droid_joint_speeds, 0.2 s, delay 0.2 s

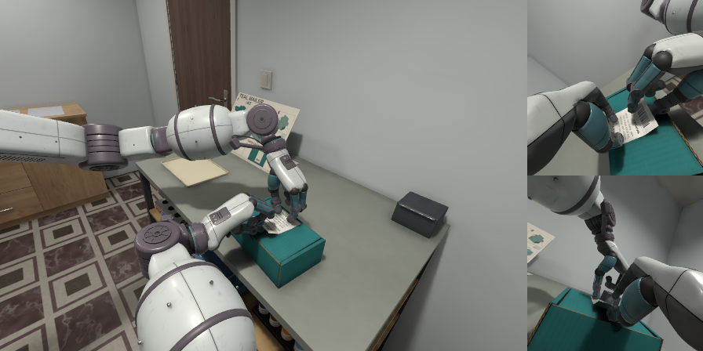R joints 69 33 -85 119 141 96 -83, 690 -33 110, 79 -9 -60, 57 -22 79, 9, tips 21 37 154, 23 78 155, 9 54 93. L joints 79 22 -54 80 82 -77 -45, 767 -34 101, 1 -1 -100, -2 100 -1, 13, tips 21 -35 153, 23 -81 155, 9 -54 93. Torso joints 498. Base. Camera 346 -378 509, 61 63 -48, 74 -67 5

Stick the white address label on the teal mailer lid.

[0.00, 0.00, 0.00, 0.00, 0.00, 0.00, 0.00, 0.91, 0.000, 0.000, 0.000, 0.000, 0.000, 0.000, 0.000, 0.000, 0.000, -0.02, 0.02, 0.01, 0.06, 0.02, -0.02, -0.01, 0.90, 0.000, 0.000, 0.000, 0.000, 0.000, 0.000, 0.000, 0.000, 0.000, 0.000, 0.000, 0.000, 0.00]
